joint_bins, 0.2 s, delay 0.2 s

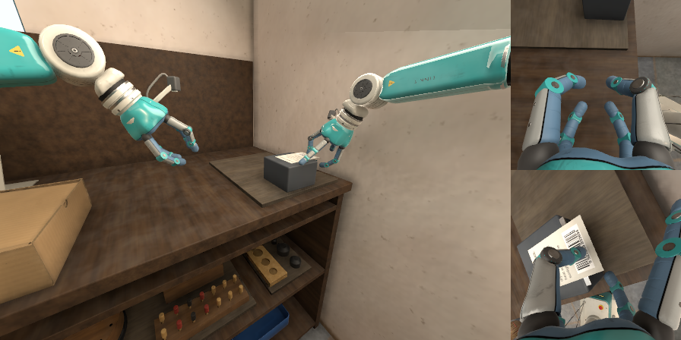R joints 78 44 -75 55 -80 50 -20, 691 -237 86, 40 34 -85, -64 -56 -53, 39, tips 0 -26 123, 97 0 108, 0 26 123, -95 0 110. L joints 66 49 -54 91 -94 58 -57, 573 117 144, 30 -57 -77, -36 -81 46, 40, tips 0 27 123, 26 0 123, 0 -26 123, -26 0 123. Torso joints 377. Base. Head -5 21. Camera 171 -7 248, 93 -7 -35, -8 -100 0

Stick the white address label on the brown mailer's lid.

128 128 128 128 128 128 128 43 128 131 128 128 128 128 128 124 128 128 128 128 128 128 128 128 128 128 128 81 128 128 128 128 128 128 128 128 128 128 128 128 128 128 128 128 128 128
